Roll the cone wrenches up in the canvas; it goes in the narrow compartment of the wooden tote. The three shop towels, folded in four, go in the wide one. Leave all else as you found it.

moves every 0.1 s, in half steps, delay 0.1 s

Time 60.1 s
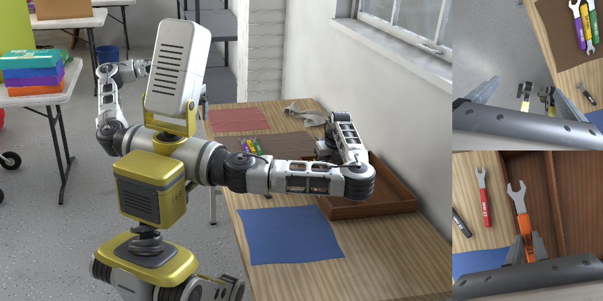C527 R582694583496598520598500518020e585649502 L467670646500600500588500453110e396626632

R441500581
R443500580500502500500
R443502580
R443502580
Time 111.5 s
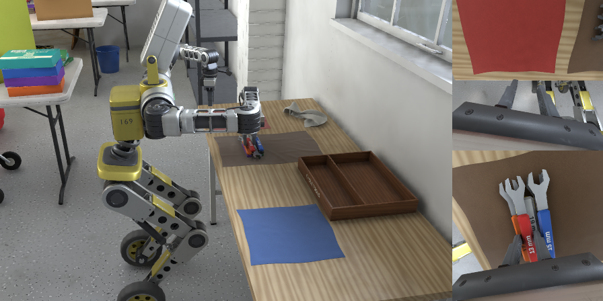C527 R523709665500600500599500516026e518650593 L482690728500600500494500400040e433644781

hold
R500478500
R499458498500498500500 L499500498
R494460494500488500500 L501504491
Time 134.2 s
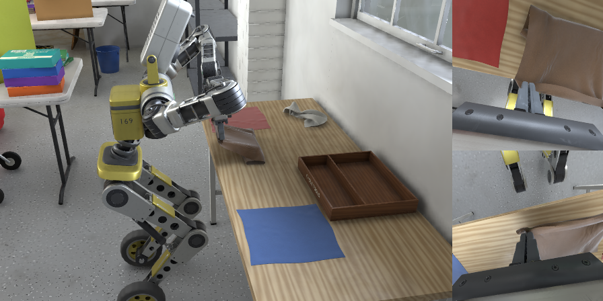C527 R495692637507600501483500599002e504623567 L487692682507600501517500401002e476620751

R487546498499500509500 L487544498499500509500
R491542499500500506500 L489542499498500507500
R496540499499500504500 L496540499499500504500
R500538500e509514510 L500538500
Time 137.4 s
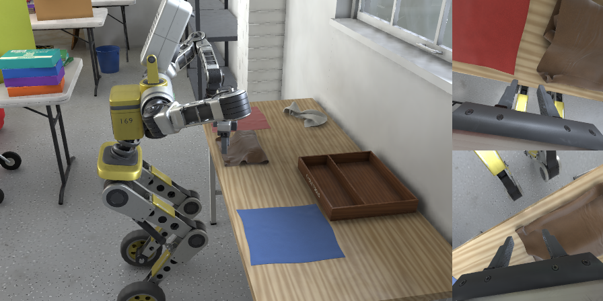C527 R500700639500600500518500598065e507627570 L487700700500600500517500401045e463630767

R525480520500534500506 L507480550
R526484523500534500500e501484523 L508482546
R526488523500536500506 L507484542e460504521
R526490523500536500500 L505488538e465504517
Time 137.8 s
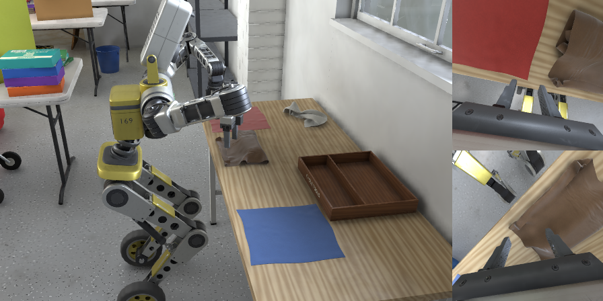C527 R506696644500600500542500591077e507624574 L489696710500600500517500401045e453632773

R524494524500534500504 L502490535e467508516
R525498528500534500500 L504492532e471510515
R525498528500534500505 L503494530
R525500528500534500500 L501496529
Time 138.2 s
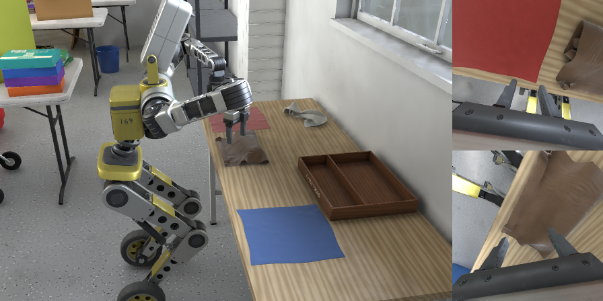C527 R511695649500600500564500576086e509622580 L490694717500600500517500401045e447634776

R525502528500534500504 L501496529
R525500528500534500500 L503496529
R525500528499534498505 L503496529
R523500528499534498500 L501496529
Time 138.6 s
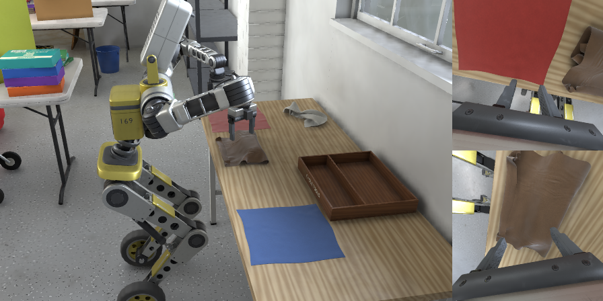C527 R517695655500600500582501558095e510622586 L490693724500600500517500401045e442636778

R523500528502534499505 L501496529
R525500528502536499500 L503494529
R525500528500534500504 L503494529
R525500528500534500500 L501496529
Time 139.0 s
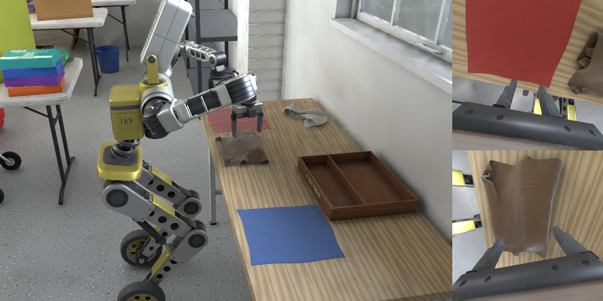C527 R522695661500600500594500534104e511623593 L490692730500600500517500401045e438639780

R523500526500532500500 L502496527
R514500517500520500500 L501496516
hold
L500500500
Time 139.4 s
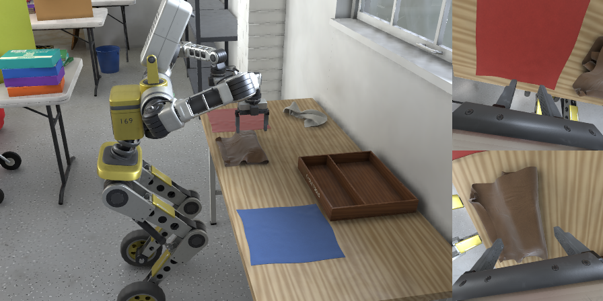C527 R526695666500600500599500517104e512623597 L491691734500600500517500401045e435640780

R500500500
R500504500e497494503
R500524500
R500544500
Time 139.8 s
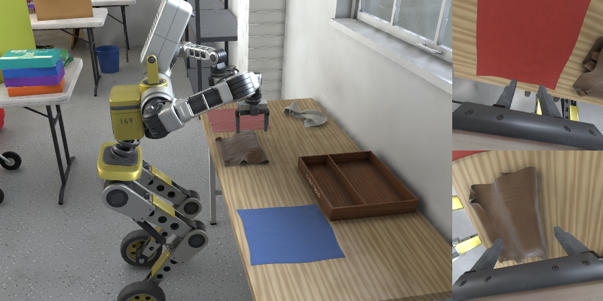C527 R526697665500600500599500517104e511623597 L491691734500600500517500401045e435640780

R500552500
R500548500
R500538500
R500530500
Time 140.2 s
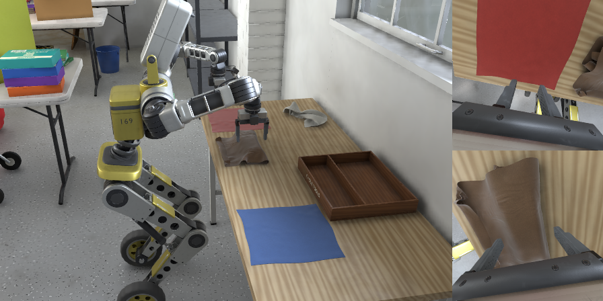C527 R526707665500600500599500517104e513628599 L491691734500600500517500401045e435640780

R500528500
R500528500
R500526500
R500524500
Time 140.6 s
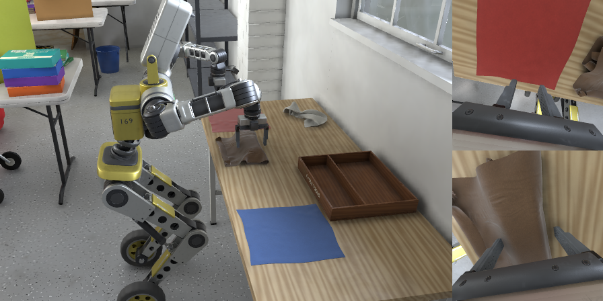C527 R526713666500600500599500517104e514631600 L491691734500600500517500401045e435640780

R502516499
hold
hold
R498500501500500500494
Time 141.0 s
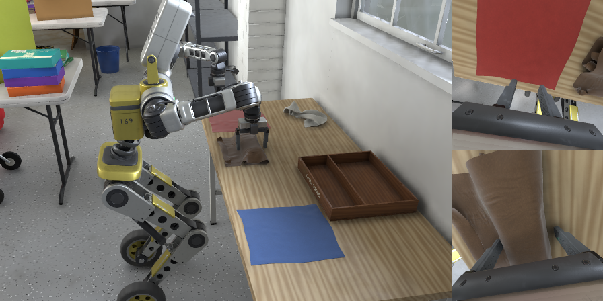C527 R526715665500600500599500517104e515632600 L491691734500600500517500401045e435640780

hold
hold
hold
R500500500500500500494
